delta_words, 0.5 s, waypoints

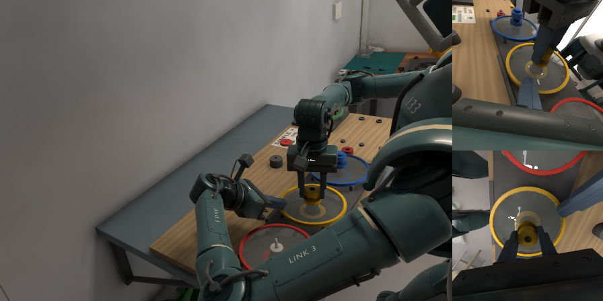R 147 539 731, 0 100 1, -97 0 24, 36. L 67 556 722, 78 52 35, 41 1 -91, 0. Base. Camera 1478, -6 48 88, 99 12 0

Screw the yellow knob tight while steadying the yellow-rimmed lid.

R left 1 down 2 away 1 ccw 16 open 10 L down 14 near 2 tipnear 1 tipleft 1 B500500500
